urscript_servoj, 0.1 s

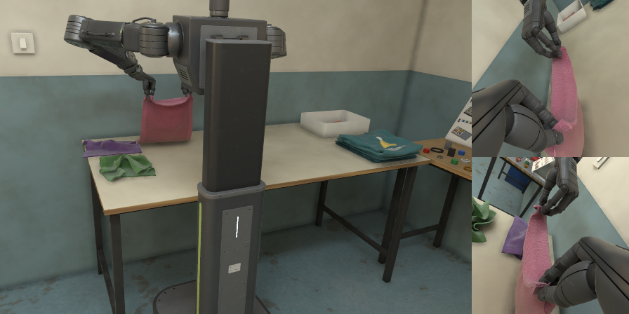R joints 81 41 -98 93 99 -36 -21, 541 -72 269, 0 10 -99, 42 90 9, 0, tips 11 31 105, 17 44 106, 2 43 106, -10 39 102, -24 40 92. L joints 93 43 -115 93 117 -28 -33, 541 104 268, 0 -10 -100, -42 90 -9, 2, tips 11 -30 105, 14 -44 106, 3 -44 105, -11 -39 102, -23 -40 92. Torso joints 872. Base. Camera -1178 549 658, 83 -43 -36, -44 -90 6
servoj([1.4161, 0.7222, -1.7170, 1.6274, 1.7255, -0.6264, -0.3663]) # right
rq_move(254) # right
set_thumb([0.011, 0.031, 0.105]) # right
set_index([0.017, 0.044, 0.106]) # right
set_middle([0.002, 0.043, 0.106]) # right
set_ring([-0.010, 0.039, 0.102]) # right
set_little([-0.024, 0.040, 0.092]) # right
servoj([1.6220, 0.7451, -2.0142, 1.6265, 2.0411, -0.4930, -0.5810]) # left
rq_move(250) # left
set_thumb([0.011, -0.030, 0.105]) # left
set_index([0.014, -0.044, 0.106]) # left
set_middle([0.003, -0.044, 0.105]) # left
set_ring([-0.011, -0.039, 0.102]) # left
set_little([-0.023, -0.040, 0.092]) # left
set_torso([0.872])
set_base([0.000, 0.000, 0.0000])

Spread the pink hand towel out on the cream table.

servoj([1.4336, 0.7584, -1.6293, 1.6264, 1.8399, -0.6842, -0.4361]) # right
rq_move(255) # right
set_thumb([0.015, 0.057, 0.094]) # right
set_index([0.016, 0.029, 0.100]) # right
set_middle([0.004, 0.035, 0.102]) # right
set_little([-0.023, 0.041, 0.092]) # right
servoj([1.6331, 0.7851, -1.9161, 1.6281, 2.1170, -0.5619, -0.6241]) # left
rq_move(255) # left
set_thumb([0.015, -0.055, 0.095]) # left
set_index([0.016, -0.031, 0.100]) # left
set_middle([0.003, -0.039, 0.103]) # left
set_ring([-0.010, -0.039, 0.102]) # left
